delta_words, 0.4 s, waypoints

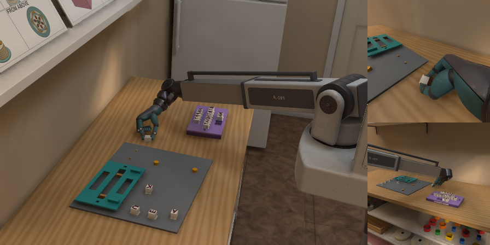R -100 940 1686, 9 79 -61, -99 0 -15, 7, tips 18 28 123, 16 62 122, 6 37 87, -8 32 79, -18 32 70. Base. Camera 1753, 2 46 89, 100 -5 0

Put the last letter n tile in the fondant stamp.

R up 2 near 1 tipaway 0 close 7t498512497i501492498m500498496r500499496l501499496 B500500500
